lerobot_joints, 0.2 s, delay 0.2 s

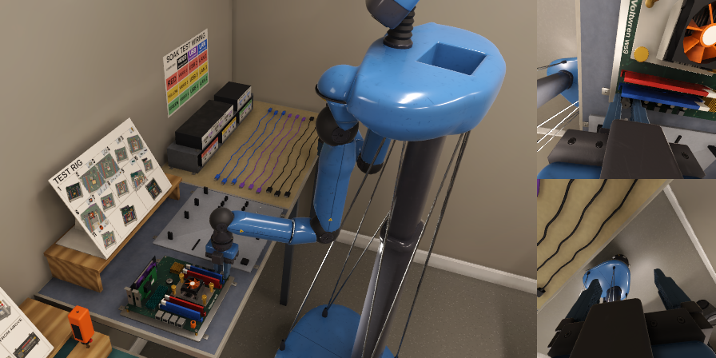R joints 35 0 114 0 -113 -18, 360 -411 96, 0 0 -100, -29 -96 0, 94. L joints 37 -7 111 -1 -103 67, 324 405 38, -1 1 -100, 97 25 0, 20. Torso joints 831. Base. Camera -345 1247 1178, 42 -70 -58, -83 -55 5
{"right_j1.pos": 35.1, "right_j2.pos": -0.3, "right_j3.pos": 113.8, "right_j4.pos": 0.3, "right_j5.pos": -113.4, "right_j6.pos": -18.0, "right_grip.pos": 100, "left_j1.pos": 37.3, "left_j2.pos": -7.3, "left_j3.pos": 110.6, "left_j4.pos": -0.7, "left_j5.pos": -103.1, "left_j6.pos": 66.9, "left_grip.pos": 22, "t1.pos": 831.3, "forward.pos": 0.0, "left.pos": 0.0, "turn_left.pos": 0.0}

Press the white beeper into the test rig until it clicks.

{"right_j1.pos": 35.1, "right_j2.pos": -0.3, "right_j3.pos": 113.7, "right_j4.pos": 0.3, "right_j5.pos": -113.4, "right_j6.pos": -18.0, "right_grip.pos": 100, "left_j1.pos": 37.4, "left_j2.pos": -7.3, "left_j3.pos": 110.6, "left_j4.pos": -0.7, "left_j5.pos": -103.2, "left_j6.pos": 66.8, "left_grip.pos": 22, "t1.pos": 831.4, "forward.pos": 0.0, "left.pos": 0.0, "turn_left.pos": 0.0}
